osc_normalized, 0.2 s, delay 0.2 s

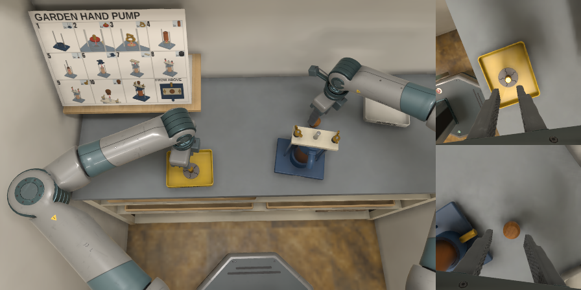R 693 -192 883, -1 0 -100, 63 -77 -1, 59. L 530 253 936, 0 0 -100, 98 -18 0, 32. Base. Camera 208 165 1916, 35 -1 -94, -2 -100 0

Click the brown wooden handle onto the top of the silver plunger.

[0.004, -0.002, 0.000, 0.000, 0.000, 0.000, 0.09, 0.000, 0.000, 0.000, 0.000, 0.000, 0.000, 0.51, 0.000, 0.000, 0.000]
